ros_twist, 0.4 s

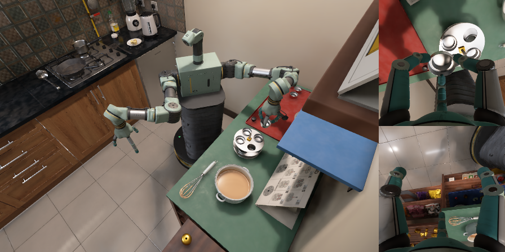R 427 -484 188, 0 0 -100, 0 100 0, 142, tips 0 -82 147, 71 41 147, -71 41 147. L 484 289 228, 0 0 -100, 75 -66 0, 53, tips 0 34 146, 30 -17 146, -30 -18 146. Base. Camera 1110 -201 1069, -63 6 -77, 17 98 -6

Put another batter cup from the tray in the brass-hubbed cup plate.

right_twist: {linear: {x: 0.000, y: -0.002, z: -0.001}, angular: {x: 0.00, y: 0.00, z: 0.00}}
right_gripper: {position: 0.142}
right_thumb: {thumb_x: 0.000, thumb_y: 0.000, thumb_z: 0.000}
right_index: {index_x: 0.000, index_y: 0.000, index_z: 0.000}
right_middle: {middle_x: 0.000, middle_y: 0.000, middle_z: 0.000}
left_twist: {linear: {x: 0.105, y: -0.138, z: -0.099}, angular: {x: 0.00, y: -0.01, z: 0.09}}
left_gripper: {position: 0.037}
left_thumb: {thumb_x: 0.000, thumb_y: 0.000, thumb_z: 0.000}
left_index: {index_x: 0.000, index_y: 0.000, index_z: 0.000}
left_middle: {middle_x: 0.000, middle_y: 0.000, middle_z: 0.000}
cmd_vel: {linear: {x: 0.000, y: 0.000}, angular: {z: 0.000}}
